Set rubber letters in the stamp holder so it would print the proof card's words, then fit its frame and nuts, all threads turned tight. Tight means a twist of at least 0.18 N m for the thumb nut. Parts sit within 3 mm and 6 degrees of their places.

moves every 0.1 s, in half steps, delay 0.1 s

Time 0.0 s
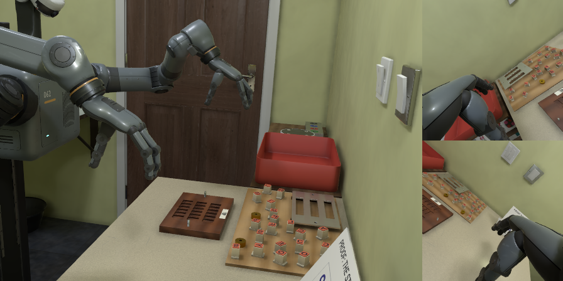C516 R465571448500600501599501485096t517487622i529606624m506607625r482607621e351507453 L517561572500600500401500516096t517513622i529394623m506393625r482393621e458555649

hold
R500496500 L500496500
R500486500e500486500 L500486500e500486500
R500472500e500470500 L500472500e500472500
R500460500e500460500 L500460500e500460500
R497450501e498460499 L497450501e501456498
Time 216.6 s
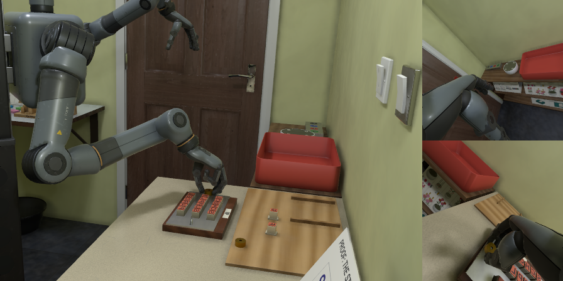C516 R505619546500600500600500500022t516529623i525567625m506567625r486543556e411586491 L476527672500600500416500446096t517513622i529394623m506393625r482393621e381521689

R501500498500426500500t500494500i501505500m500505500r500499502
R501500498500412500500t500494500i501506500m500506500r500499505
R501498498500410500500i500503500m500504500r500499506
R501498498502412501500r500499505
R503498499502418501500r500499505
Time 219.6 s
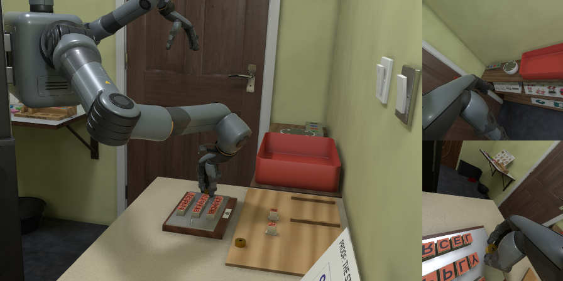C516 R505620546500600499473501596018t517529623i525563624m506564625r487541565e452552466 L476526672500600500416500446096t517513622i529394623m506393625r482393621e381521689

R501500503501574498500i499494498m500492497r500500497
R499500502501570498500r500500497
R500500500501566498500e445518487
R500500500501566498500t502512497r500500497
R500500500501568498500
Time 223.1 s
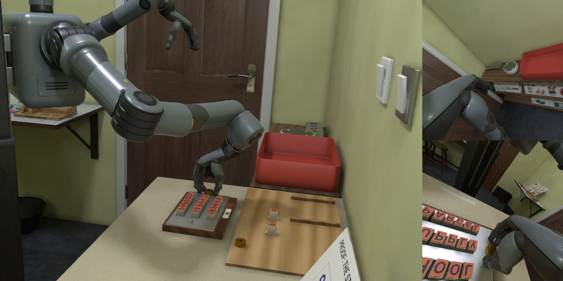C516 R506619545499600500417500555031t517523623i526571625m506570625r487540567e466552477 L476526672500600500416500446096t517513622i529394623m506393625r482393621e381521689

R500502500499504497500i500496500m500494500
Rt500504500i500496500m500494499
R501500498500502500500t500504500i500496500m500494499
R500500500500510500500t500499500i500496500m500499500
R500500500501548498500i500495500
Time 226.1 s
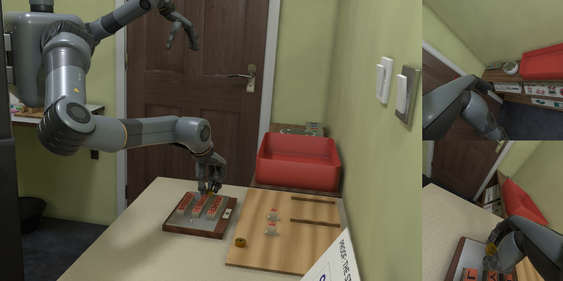C516 R505619546501600499542500591032t517523623i526571624m506571625r487540564e438551460 L476527672500600500416500446096t517513622i529394623m506393625r482393621e381521689

R503498499501434503500e563450501
R503498499501436503500r500501502
R500498500499436502500
R498498499499432502500r500500501
R501498498499422502500
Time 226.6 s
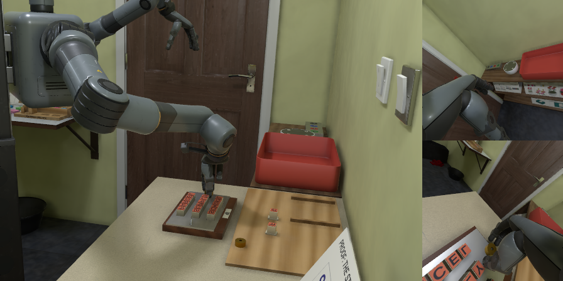C516 R505619546501600500481501598032t517522623i526571624m506571625r487541567e452545464 L476526672500600500416500446096t517513622i529394623m506393625r482393621e381521689

R501500498499412502500
R503500499499402502500
R503498499497404501500
R502498501497438501500
R500498500497478501500
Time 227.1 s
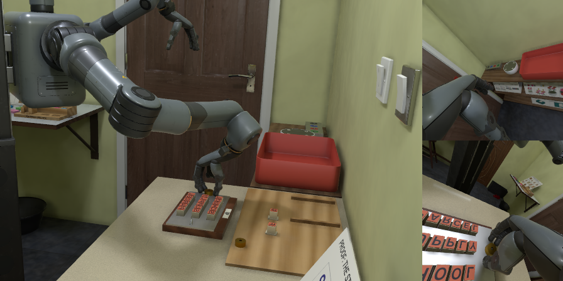C516 R506619546501600500418500557032t517522623i526571624m506571625r487540567e466550476 L477527672500600500416500446096t517513622i529394623m506393625r482393621e381521689

hold
hold
hold
hold
R499504502500502500500t500505500i500496500m500494499
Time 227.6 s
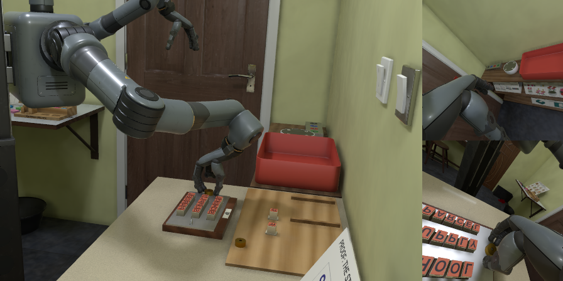C516 R506619545501600499417501555032t517522623i526571624m506571625r487540567e467550477 L476527672500600500416500446096t517513622i529394623m506393625r482393621e381521689

R499504502502502501500
R500504500502504501500m500495500
Rt500504500i500496500m500496500
R500500500500502500500m500496500
R500498500500510500500t500501500i500496500m500501500
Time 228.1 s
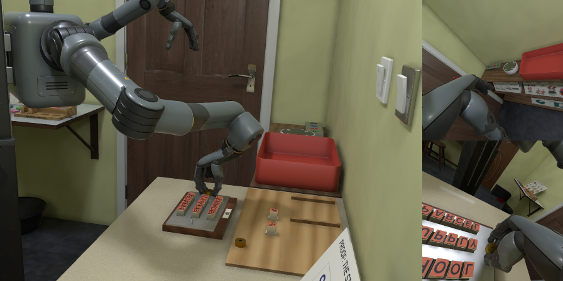C516 R506620546500600500418500557021t517528624i525566624m506565625r487540567e466550477 L476527672500600500416500446096t517513622i529394623m506393625r482393621e381521689

R498500499500548500500t500501500i500501500m500499500
R497502501500588500500t501507498i500498499m500496498r500500498
R497500501500598500500t501511497i500496499m500494498r500500497
R498500499503590499500t502513497i500495499m500494498r500500497
R497500501503578499500r500500497
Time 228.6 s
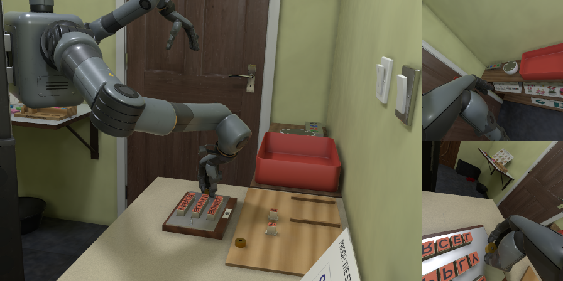C516 R506620546500600500474500596018t516530623i525565624m506564624r487540564e454546465 L476526672500600500416500446096t517513622i529394623m506393625r482393621e381521689

R499500502500568500500i500495499m500494498r500500497
R499500504500562500500r500500497
R497500503501560498500r500500497
R497500501501562498500
R499500504501566498500r500501497e437556499
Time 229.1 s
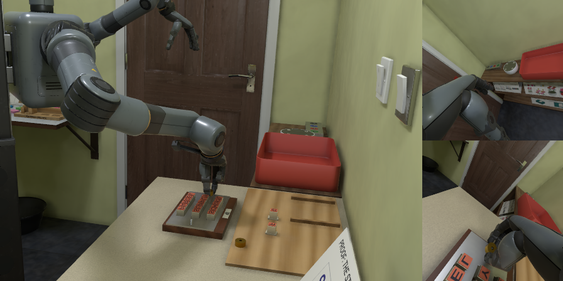C516 R506620546499600500534501594018t516530623i525564624m506563624r487540560e443545459 L476527672500600500416500446096t517513622i529394623m506393625r482393621e381521689

R499500504501570498500
R499500504501576498500
R499500504501584498500t503512497r500501499
R499500504501590498500
R501500504501592498500
